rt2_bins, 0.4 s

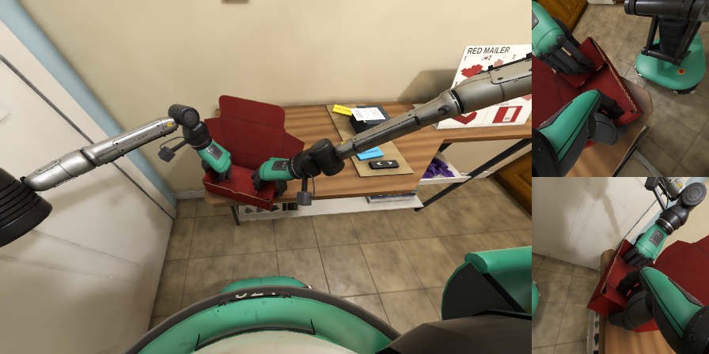R 395 -45 865, 5 10 -99, 43 90 11, 42, tips 15 16 125, 21 72 125, 4 74 125, -12 70 122, -28 72 109. L 473 127 847, 14 30 -94, 39 86 33, 5, tips 15 -37 124, 21 -57 125, 5 -58 124, -12 -57 120, -28 -57 109. Base. Head -6 49. Camera 113 -8 1328, 58 -6 -81, -10 -100 1

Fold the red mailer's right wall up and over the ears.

0 126 126 119 106 140 129 192 128 135 127 128 122 127 128 124 128 128 127 128 128 125 128 128 128 128 128 128 128 255 127 129 128 128 129 127 128 127 128 128 128 128 128 128 128 128 128 128 128 128
